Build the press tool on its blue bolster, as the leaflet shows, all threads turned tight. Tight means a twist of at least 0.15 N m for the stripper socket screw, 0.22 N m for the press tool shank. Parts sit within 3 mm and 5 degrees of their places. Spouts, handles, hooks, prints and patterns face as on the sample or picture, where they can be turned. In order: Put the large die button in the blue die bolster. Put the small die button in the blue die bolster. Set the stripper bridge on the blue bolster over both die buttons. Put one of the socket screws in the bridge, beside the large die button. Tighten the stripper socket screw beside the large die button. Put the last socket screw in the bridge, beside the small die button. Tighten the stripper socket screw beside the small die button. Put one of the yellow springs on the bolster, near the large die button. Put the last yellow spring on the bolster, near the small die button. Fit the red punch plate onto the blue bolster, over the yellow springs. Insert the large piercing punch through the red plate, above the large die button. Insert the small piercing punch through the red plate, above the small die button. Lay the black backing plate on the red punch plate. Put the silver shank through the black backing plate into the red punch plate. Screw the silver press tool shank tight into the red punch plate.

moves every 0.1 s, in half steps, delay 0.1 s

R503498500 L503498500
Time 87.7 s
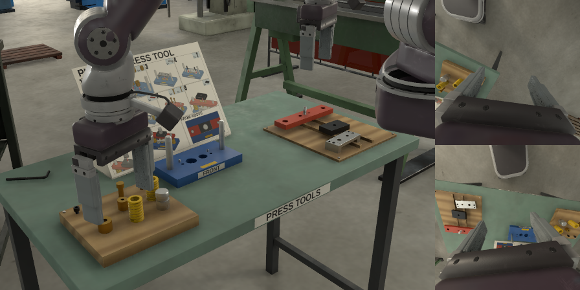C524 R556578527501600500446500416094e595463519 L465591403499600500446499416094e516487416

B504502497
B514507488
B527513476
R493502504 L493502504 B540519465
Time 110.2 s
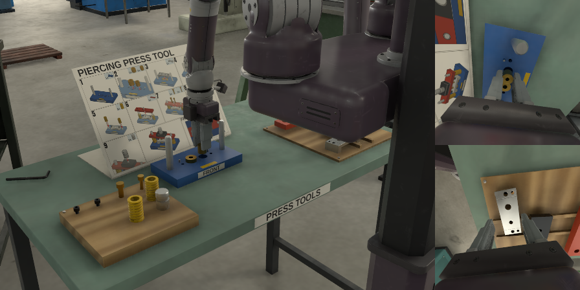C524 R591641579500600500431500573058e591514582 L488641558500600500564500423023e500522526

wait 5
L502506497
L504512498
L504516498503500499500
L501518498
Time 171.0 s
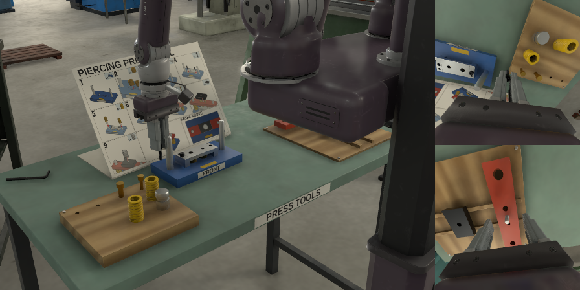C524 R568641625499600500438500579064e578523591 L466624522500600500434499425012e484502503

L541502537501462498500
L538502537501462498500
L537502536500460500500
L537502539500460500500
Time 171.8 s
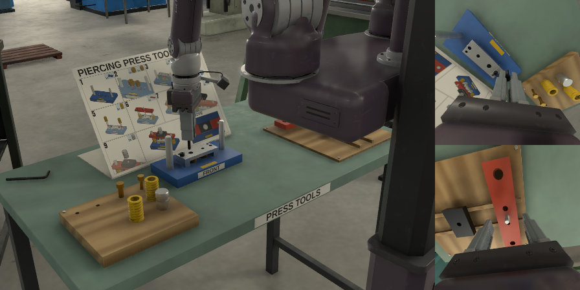C524 R568641625499600500438500579064e578523591 L483625540500600500486500401012e496505514

L530502544500462500500
L529502545502462501500
L526502546503462499500
L523504547501462498500
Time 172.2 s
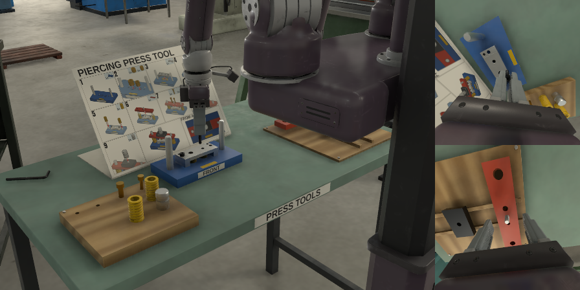C524 R568641625499600500438500579064e578523591 L489626551500600500515500401012e501508518

L520506547500462500500
L520508545502464501500
L516510540502470501500
L511514525501480498500
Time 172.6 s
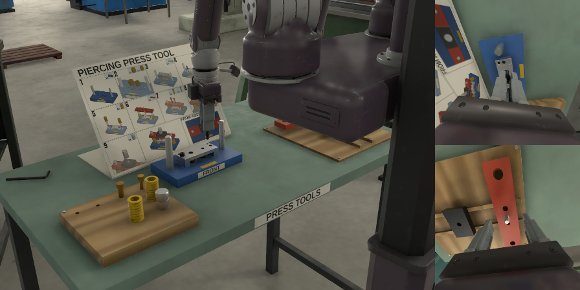C524 R568641625499600500438500579064e578523591 L493628561500600499540499408012e505514523

L504516512503488499500
L502510501
hold
hold
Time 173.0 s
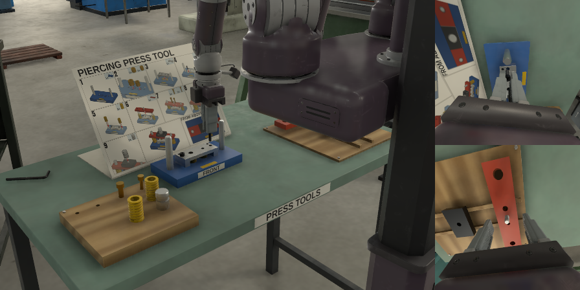C524 R568641625499600500438500579064e578523591 L494631563500600500545500411012e505516524

L501498498
hold
hold
hold
hold
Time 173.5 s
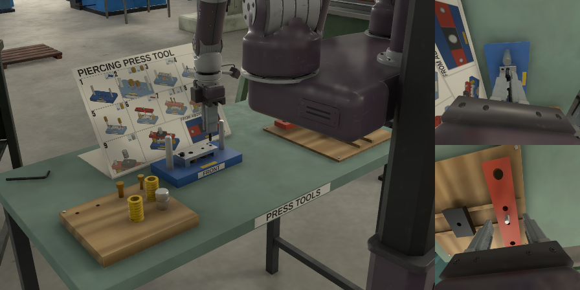C524 R568641625499600499438500579064e578523591 L494631563500600500545500410012e505517524

hold
hold
L498498496
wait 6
L502504497498500499500
L503512495497500498500
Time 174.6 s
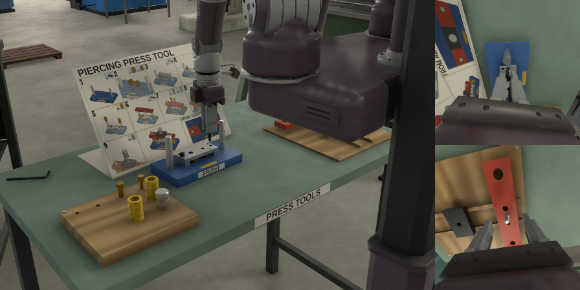C524 R568641625499600499438500579064e578523591 L494631563500600500545500410012e505517524

L503516495497500498500
L502516497
L501520498
L499524497
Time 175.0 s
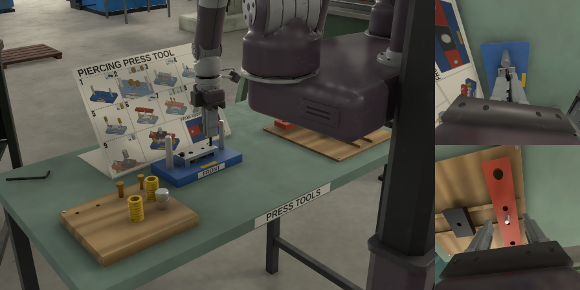C524 R568641625499600499438500579064e578523591 L494635562501600498545498411012e505521525

L499526497
L499522497
L500512496
hold
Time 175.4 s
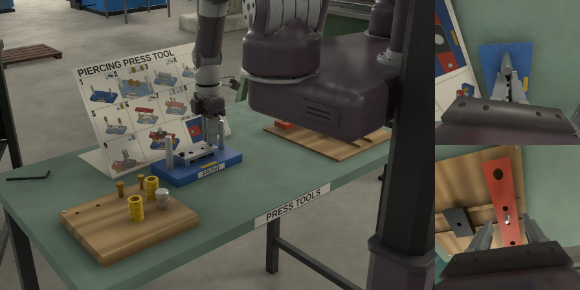C524 R568641625499600499438500579064e578523591 L494640562501600498545498410012e505525525

hold
hold
L501498498501542498500
L501498498501584498500
L501498498501602498500
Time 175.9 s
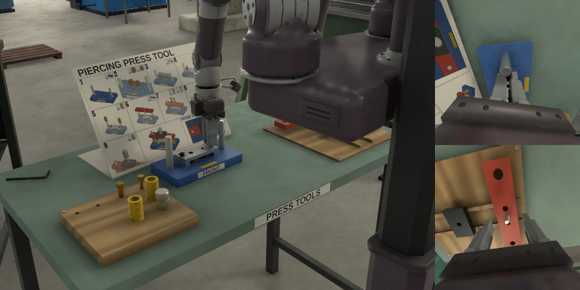C524 R568641625499600499438500579064e578523591 L494640562501600498525498403012e505525525

L501498498502604497500
L501498498502604497500
L501498498502604497500
L501498498502604497500
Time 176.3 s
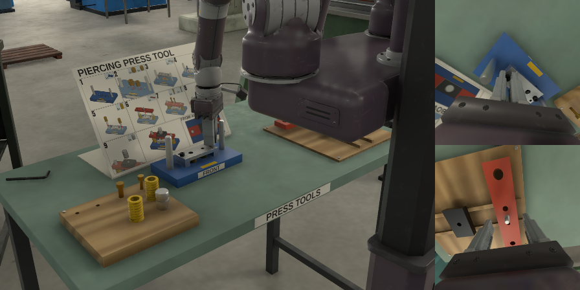C524 R568641625499600499438500579064e578523591 L494640562501600498451499413012e505526525

L501498498502602497500
L501500498502602497500
L501500498502602497500
L501500498502602497500
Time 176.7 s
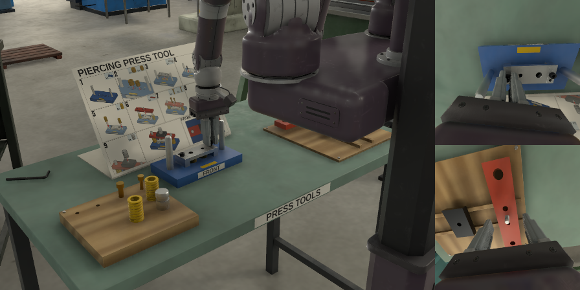C524 R568641625499600500438500579064e578523591 L494640562501600498404501471012e505526525

L501500498501602498500
L501500498502604497500
L501500498502604497500
L501500498502602497500
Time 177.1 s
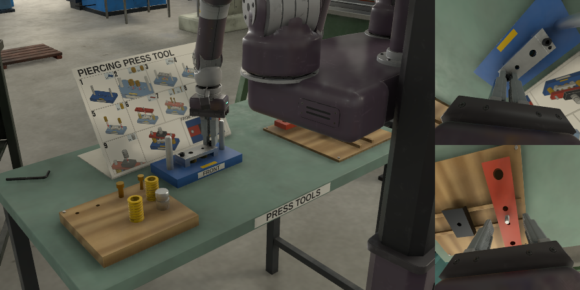C524 R568641625499600499438500579064e578523591 L494640562501600498411502545012e505526525

L501500498502604497500
L501500498502604497500
L501500498502604497500
L502500497502604497500
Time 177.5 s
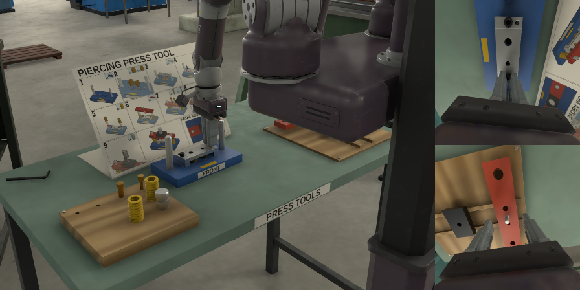C524 R568641625499600499438500579064e578523591 L494640562501600498467502594012e505526525

L502500497502602497500
L502500497502602497500
L502500497502602497500
L502500497502604497500
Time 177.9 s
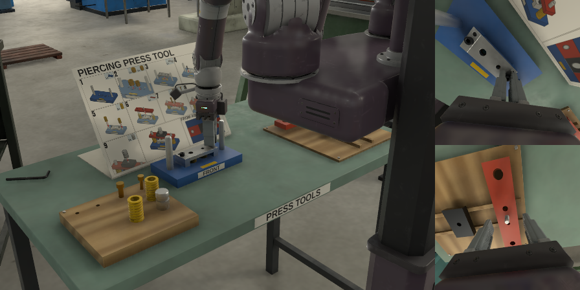C524 R568641625499600499438500579064e578523591 L494640562501600498541502591012e505526525

L502500497502598497510
L502500497501562498508
hold
hold
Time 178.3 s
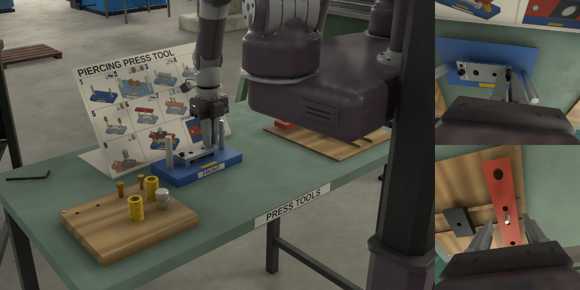C524 R568641625499600499438500579064e578523591 L494640562500600498584501555012e505526525

hold
L499498497
hold
L499496497502500501500
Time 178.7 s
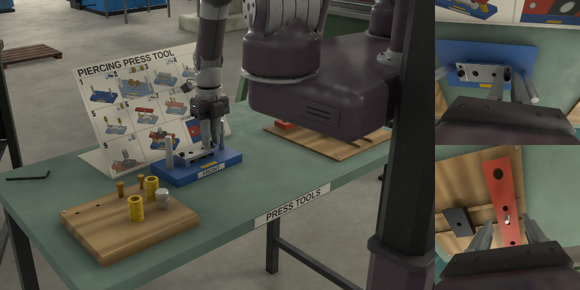C524 R568641625499600499438500579064e578523591 L494641562501600498583500555020e505526525

L499494497503494502500
L499496497503456502500
L499498497502414501500
L499498497502394501500
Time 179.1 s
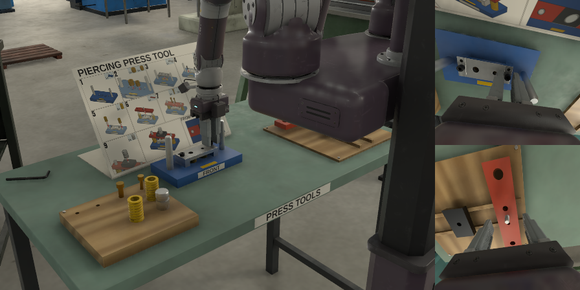C524 R568641625499600499438500579064e578523591 L494640562500600500562500579020e505525525

L501498498502390501500
L501498498500390500500
L499498497500392500500
L499498497500390500500
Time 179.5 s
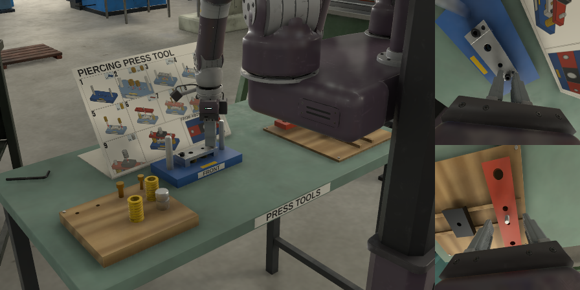C524 R568641625499600499438500579064e578523591 L494640562500600500485500599020e505525525

L499498497500390500500
L499498497500390500500
L499498497499392502500
L501498498499390502500
